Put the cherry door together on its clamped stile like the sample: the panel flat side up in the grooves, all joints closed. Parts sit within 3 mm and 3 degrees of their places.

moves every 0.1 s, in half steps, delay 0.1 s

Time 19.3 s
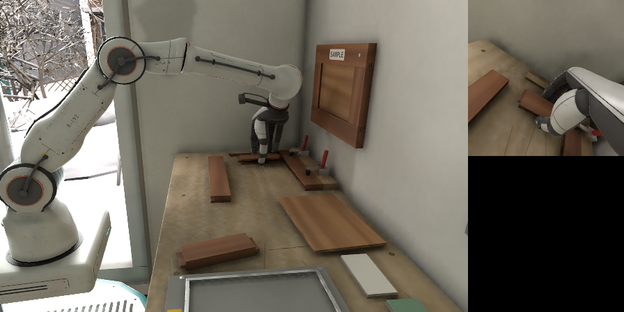C518 R521586503493600500489499599043t520534676i530599678m506599677r482599672l461596655e435508442

R514506498
R514506498
R513506499t503536489i498481495
hold
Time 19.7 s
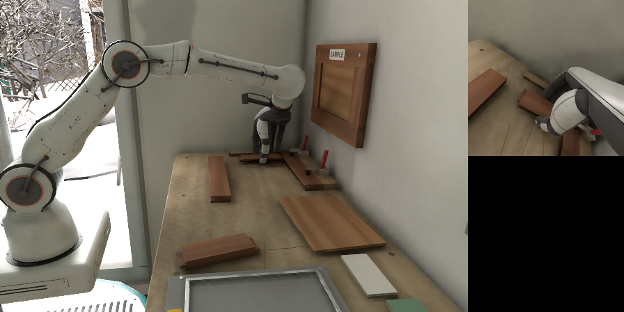C518 R522586503492600500489499599043t522534677i531599678m506599677r482599672l461596655e437510443

R511506498
hold
Rt501528492i499485496m500492498r501497499
Rt500509498i500495499m500497499r500499500
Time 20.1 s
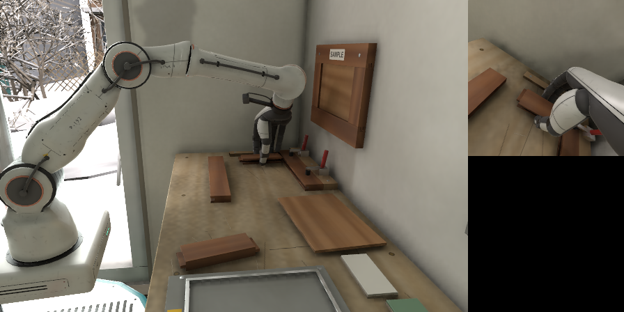C518 R522586503492600500488499599043t524534677i530599678m506599677r482599672l461596655e438511443

R510502496t499499500i500501500m500501500r500501500l500501500
R509498495t498499500i500501500m500501500l500502500
R502490493t498499500i500502500m500502500r500502500l500503500
R486470494497502500500t499499500i500502500m500502500r500502500l500503500
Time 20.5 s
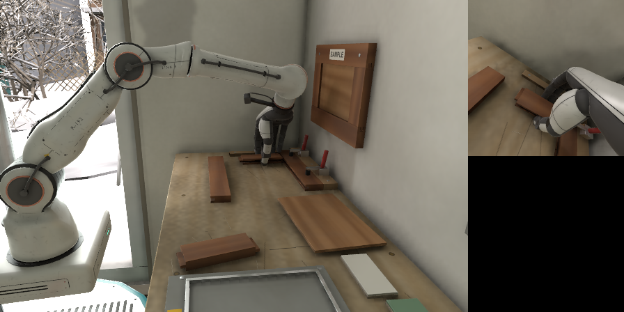C518 R524586503493600499489500599047t524532677i530601678m507600677r482600673l461598655e438511443

R472450490496504498500t499494500i500505500m500506500r500506500l500507500
R468448467496514498500t498488500i499510500m499511501r500510500l500515500
R473458438496528498500t498486500i499514500m499515501r500514500l500519500
R486476413496540498500t498485500i500516500m499516500r500516500l500519500
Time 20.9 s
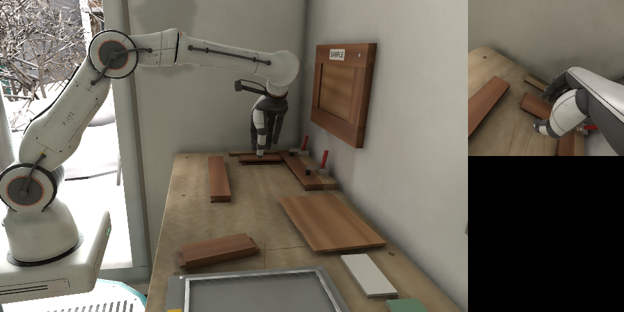C518 R519577497494600497497503600065t523523677i530609678m506610678r482609673l460611656e431505441

R494488401499548499500t499485500i500517500m500517500r500517500l501513499
R497496392499552499500t500484500i500517500m500517500r500517500l501510497
R501498391496554498500t500483500i500516500m500517500r500517500l501512495
R507498394496554498500t500484500i500512501m500517500r500514500l500515494
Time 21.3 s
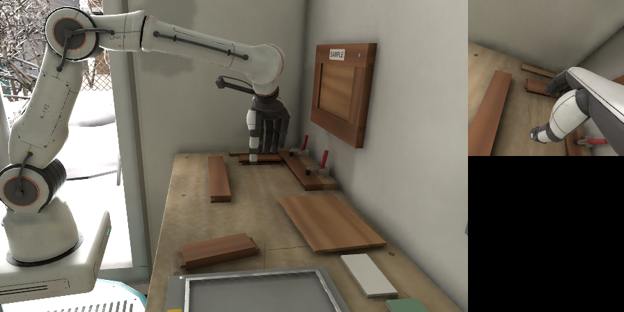C518 R517575476494600498533504594108t522503677i530632678m506633678r482632673l462626655e416495432

R512498394496552498500t500485498i500513499m500514500r501512500l498519492
R521496395496552498500i500508498r500510500
R528496397496552498500
R533496400494550497500i500503499l500501500
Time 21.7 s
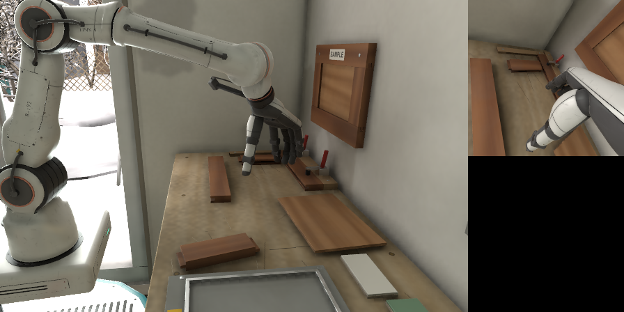C518 R521575453493600499568505573136t521485675i530645678m506649678r482648673l460646646e405491427

R539498403493550498500l500501500
R544496403494550500500
R546496405494548500500i500503499
R550500412493546498500
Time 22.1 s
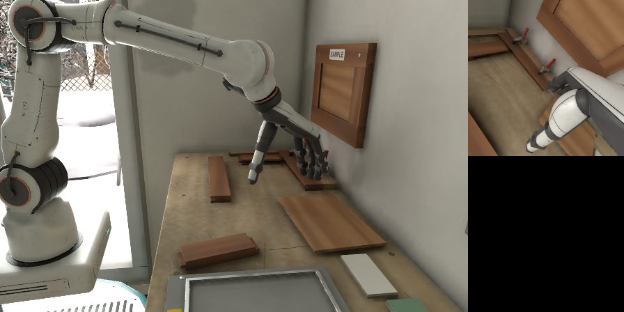C518 R530575432493600500591507542136t521485675i530647678m506649678r482649673l460648646e404491424

R553506425494540497500
R550512454496524498500
R543518482497510500500
R527512500
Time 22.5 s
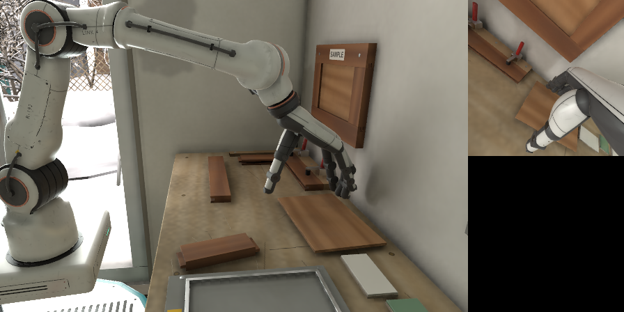C518 R540577418492600500598508518136t521485675i530648677m506649678r482649673l460647646e411493422

hold
R500498503497498497500
hold
hold
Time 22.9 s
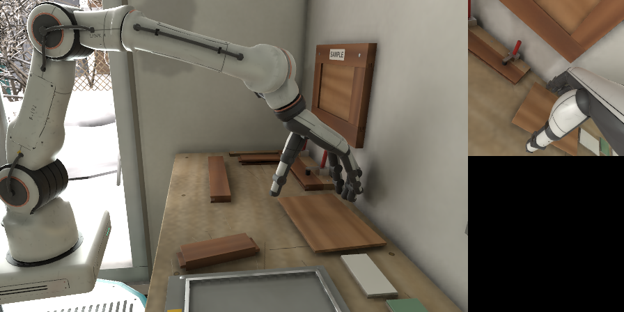C518 R542578418493600499598507518136t521485675i530648677m506649678r482649673l460647646e414494422

hold
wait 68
R513508502
R524520505
R521530505
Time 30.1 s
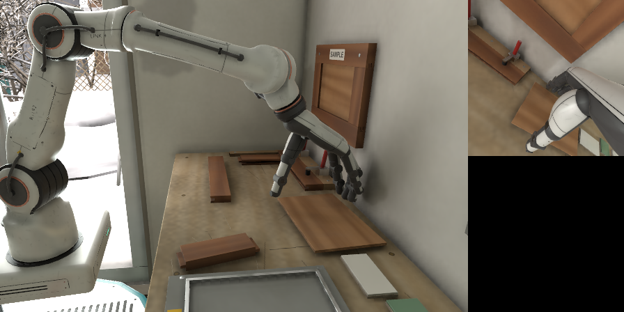C518 R544579418493600499598507518136t521485675i530648677m506649678r482649673l460647646e415495422

R507526502
R497518500
R492506500
R490500498
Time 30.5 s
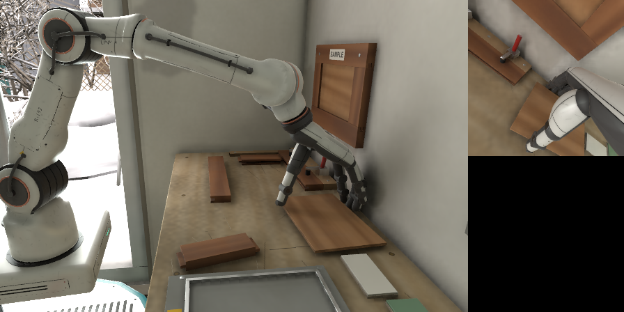C518 R546585419493600499598508518136t521485675i530648677m506649678r482649673l460647646e419496422

R489500497500500497500
R490504498502500493500
R490508498502500490500
R493510498502500490500
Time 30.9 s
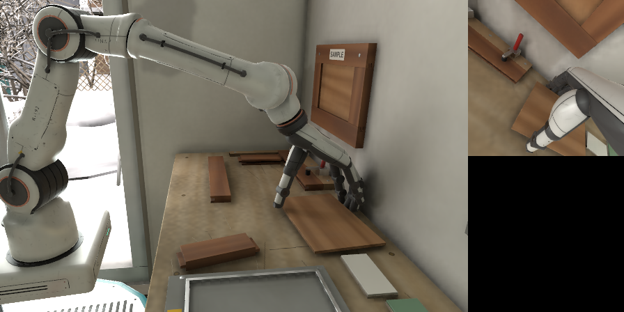C518 R545585419496600499598505518136t521485675i530649677m506650678r482649673l460647646e416495422

R494510500502500490500
hold
R497502500
hold
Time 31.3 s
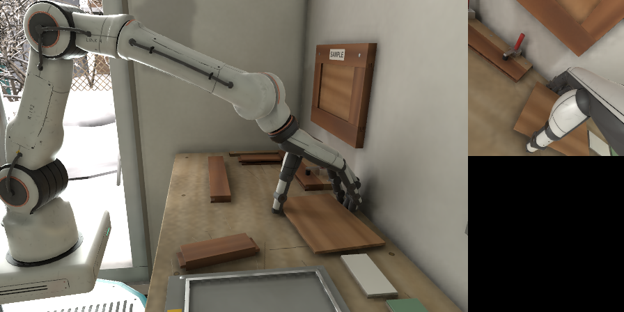C518 R544587419503600500598497518136t521484675i530649677m506650678r482649673l460647646e412493422

hold
Rm500499500
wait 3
Rt500505502m500496500r500497500l500497501
Rm500494500r500495500l500496502
Ri500499500m499500500
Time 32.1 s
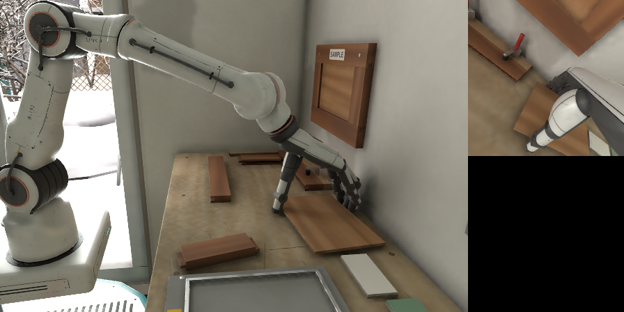C518 R544587419502600500598498518136t521485675i530649677m506649678r482648673l461643648e413494422

Rt500511503i500496502m500499501r501500500
Rt500519504i500493502m500497501r500499500
Rt500523505i500491503m500495501r500498500
R493502504m500494501r500497501
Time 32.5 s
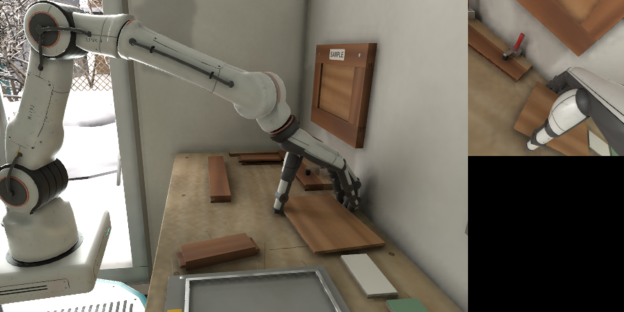C518 R544587419502600500598498518136t522487676i530648677m506649678r482648672l461640650e413494422

R474504519i500489504m500493501r500496501l499503499
R454504536m501492501
R441504548l500502499
R435504553
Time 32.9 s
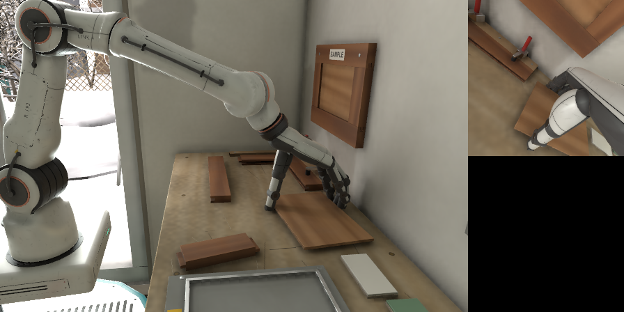C518 R538587423502600500598498518136t520488676i530648677m506649678r482647672l460642649e408492423

R436504561501502501500
R443504565501504501500t503520504
R450504570501504501500
R457504572501504501500
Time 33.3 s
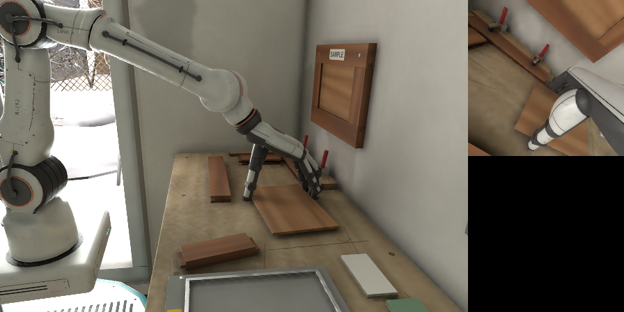C518 R526587436503600500599497516136t520488676i530648677m506649678r482647673l461642648e396489426

R469504576501506501500
R481504577501506501500
R485504579501504501500
R486504580501504501500
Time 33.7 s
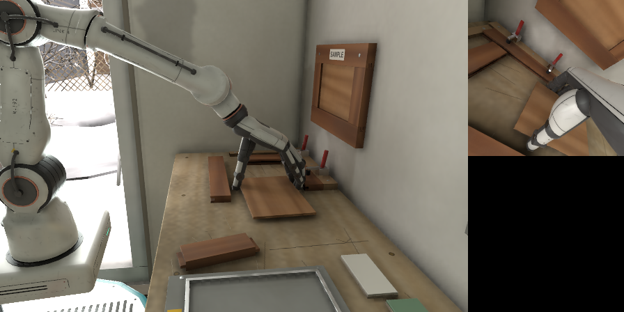C518 R520587452503600500599497512136t520487676i530647677m506649678r482646673l461642648e390488428

R486504583
R487504584
R489504586t503521504i499490503m499493501
R489504583
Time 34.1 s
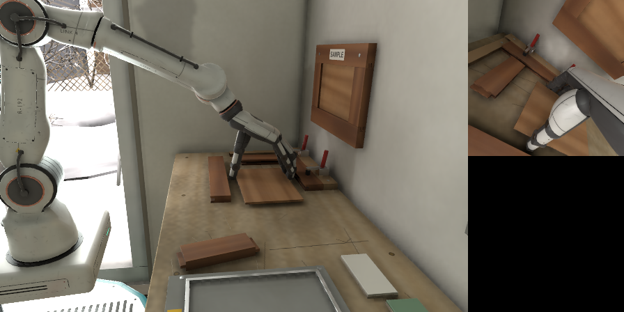C518 R518587469503600500599498511136t521487676i530647677m506649678r482646673l461642648e391488430

R490504569
R492504556
R495504548
R493504546
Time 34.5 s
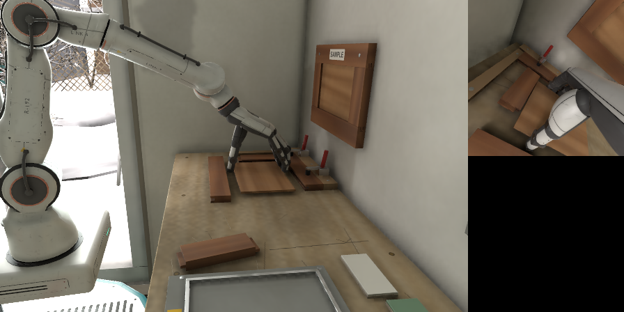C518 R516587483502600500599498511136t522487676i529648677m505648678r482646673l461642648e393488433

R493504549
R493504549t500520504i501490503m501494500
R494504541
R494504527
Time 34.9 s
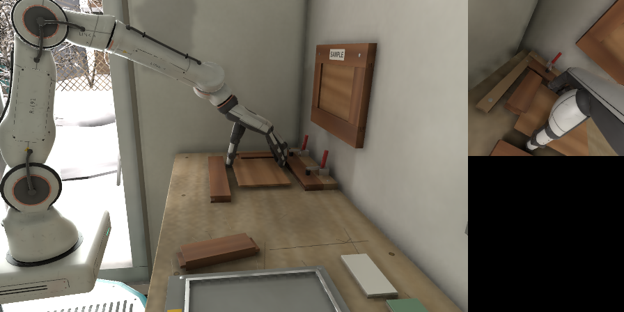C518 R515587493502600500599498511136t522487676i529647677m505648678r482646673l461642648e396489435

hold
hold
Rt501520504i501491503
R499502501t500509502i500496501m500497500r500499500
R499500499t500499500i500501500m500501500r500501500
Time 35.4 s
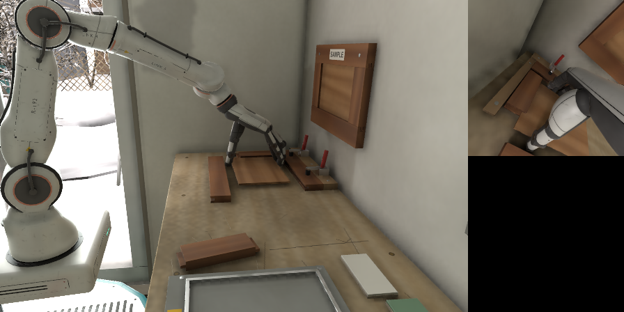C518 R515587495502600500599498511136t521487676i529647677m505648678r482646673l461642648e397489436

R499498490500500497500l500501500
R500494476502500493500t500499500i500501500r500502500l500502499
R500490465502500490500t500499500r500502500
R501488459502500490500
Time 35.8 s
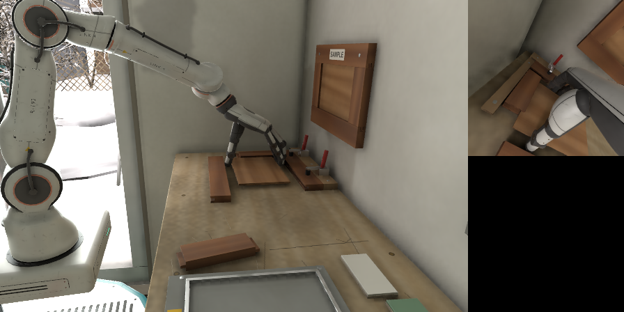C518 R515586493504600500599496511136t522485675i529649677m505650678r482647673l461642648e395489435

R499488460501500489500t499499500
R499486460501500489500t500498499r500501500l500502499
R502488463501500489500t500499500l500503498
R507490466502500490500
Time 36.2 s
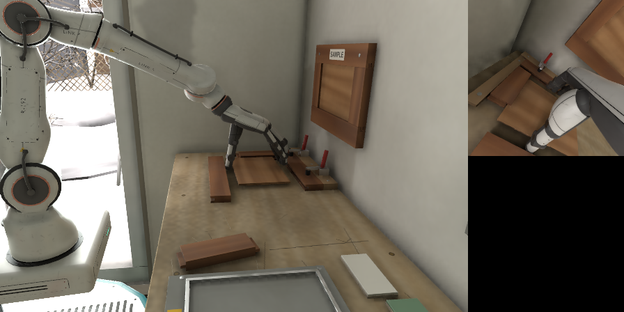C518 R516584485512599501599487511136t521483675i529648677m505649678r482649673l460645647e389488431

R521494481500500494500t500501500
R531498496t500501500
R534498502i501501500
R528498501
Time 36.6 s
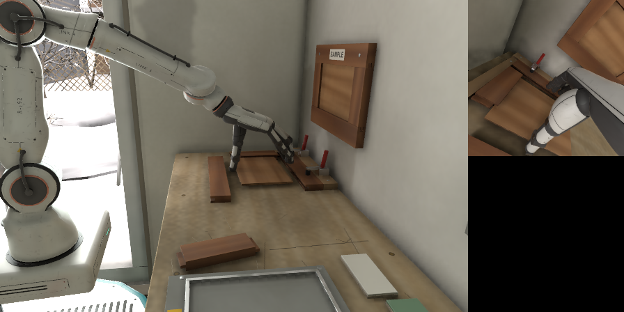C518 R520583480517599502598483511136t521482674i529648677m505649678r482650673l461644648e389488431

R521498502t500503501
R515498502
R508498500
Rt500503501
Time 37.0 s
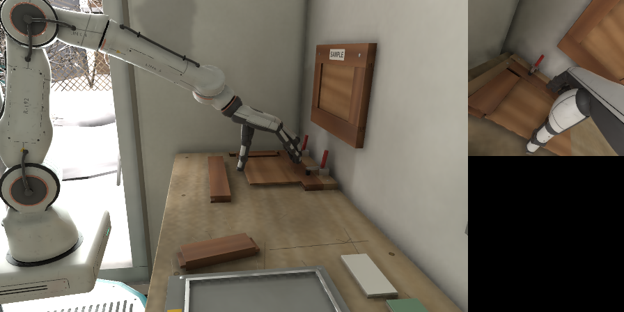C518 R525583481516599502598483511136t521483674i530648677m505649678r482650673l461643648e393488432

hold
hold
Rt500500499
Rt500498499
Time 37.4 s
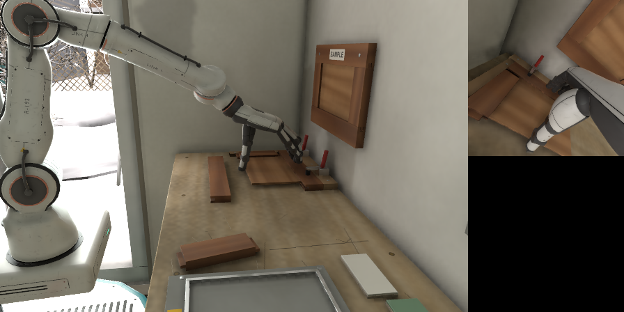C518 R526583481517599502598483511136t521485675i530648677m505649678r482650673l461643648e394488432

hold
R494498497t500508502i500492501m501495500r501495500l499495503
R483496496t500515502i500486501m501489500r501489500l499490505
R479484492500502500500t500515502i500487500m500488500r500488500l500489505
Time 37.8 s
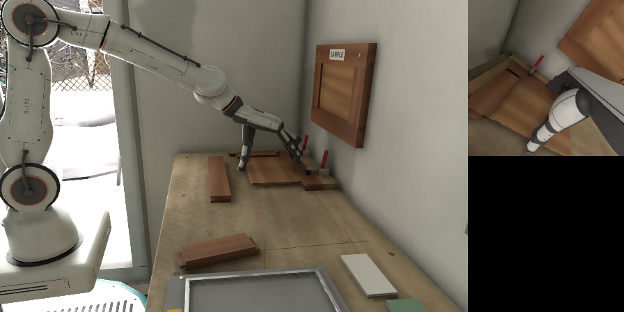C518 R525583481517599502598483511136t522485675i530646678m505648678r482648673l461642649e393488432

R485464484500506503500t500509501i500489500m500488500r500488500l500489504
R485458462501514504500i500488500m500488500r500488500l500489502
R478470431503524503500i500487500m500488500r500488500l500492501
R472486407501534501500t500486498i500488500m500488500r500488500l500495500
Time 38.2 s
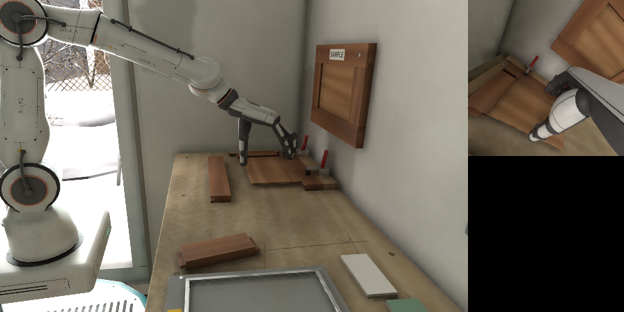C518 R522577477516599501599484505106t522502679i530627678m506631678r482632673l461625655e388488430

R470494398501538501500i500495500m500488500r500488500l500495500
R468496399501538501500t500492499i500495500m500495500r500495500
R468496399499536501500i500497500m500495500r500495500
R468496396499538501500t500508502i500496500m500499500
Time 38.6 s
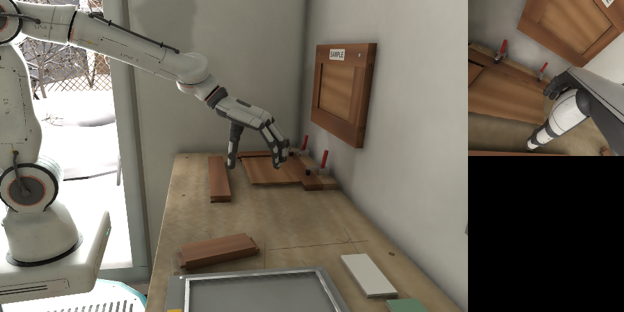C518 R515575456516599500597485479107t522489676i530616678m506617678r482617673l461618655e378487426

R470498398501538501500t500502500i500499500m500499500r500499500
R470498398501538501500t500506500m500498500r500499500
R470498398499538501500t500508499i500501500
R470496398499538501500t500510499m500499500
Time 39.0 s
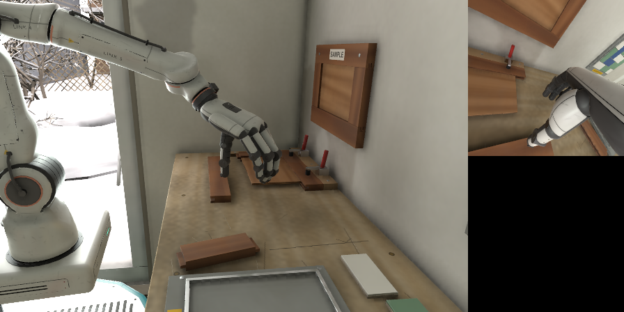C518 R508574434515599498587486453100t522493677i530613678m506615678r482615673l461617655e370488424

R470496398499538501500t500510500
R468498399499538501500t500512500
R468498396497538500500t499513500
R468496396499538499500t500503500i500499500m500499500
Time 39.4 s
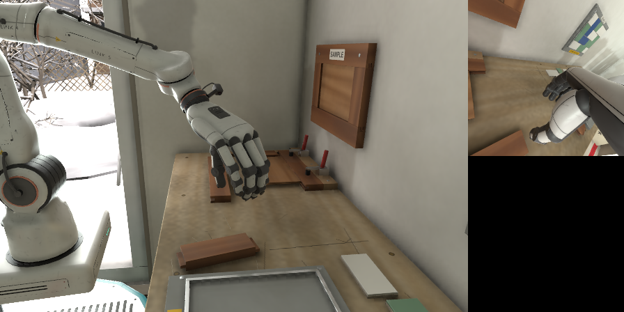C518 R502573413514599495571487431085t522507677i530614678m506614678r482615673l461617655e366488425

R470496398500538500500t500515499i500492499m500495499
R469498401499538501500t500502500i500501500m499500500
R471498402497538500500t500505500i500501500m500501500
R476504417497532500500t500498500i500504500
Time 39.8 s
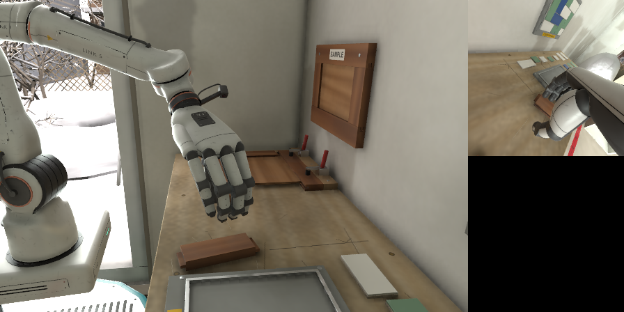C518 R495573391512599493549487414069t522521676i530610678m506611677r482615673l461617655e366488427

R483518443499522501500m500501500
R492522470497512500500i500501500
hold
R499504499
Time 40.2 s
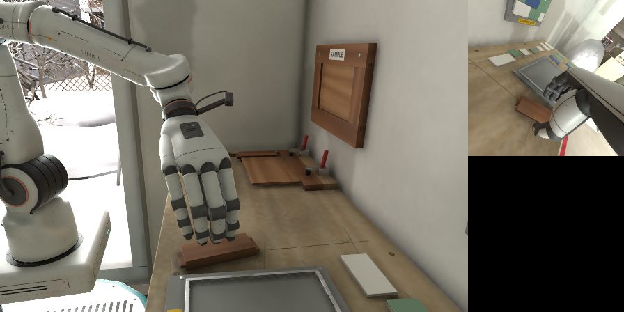C518 R491575377512599491533487407073t521519676i530614678m506614678r482615673l461617655e369488428

R500500500
hold
hold
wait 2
R500500500
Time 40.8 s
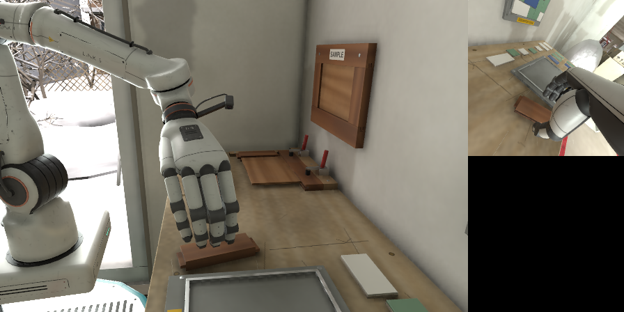C518 R491576377511599489533486407074t521519676i530614678m505614678r482615673l461617655e369488428

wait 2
R500516500
R500532500
R500540500
R499534501
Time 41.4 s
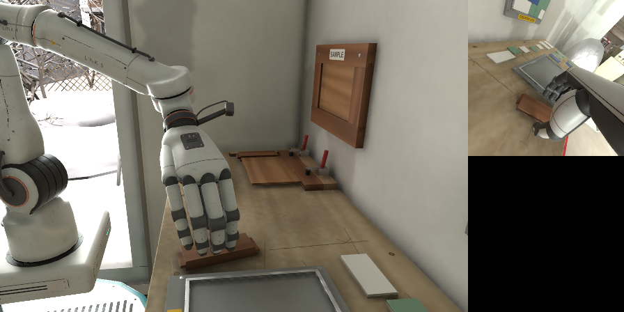C518 R491580377511599489533486407074t521519676i530614678m505614678r482615673l461617655e371488428

R497520508
R494506517
R490498522
R492498521501500501500
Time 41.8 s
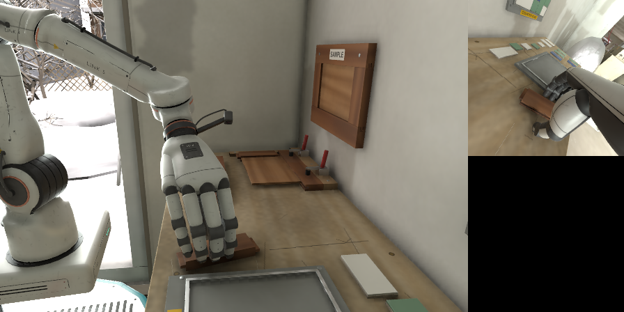C518 R490584380511599489533486407074t521519676i530614678m505614678r482615673l461617655e372488427

R496500514
R500502503507500502500
R500506494517498506500
R502510490524498508500
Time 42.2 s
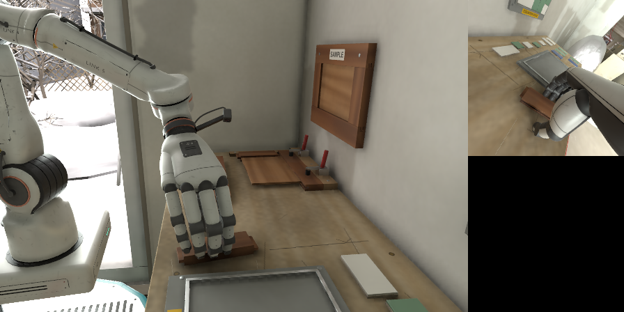C518 R489584382510599493533489406074t521519676i530614678m505615678r482615673l461617655e371488427

R503508494517498506500
R501500499
hold
hold
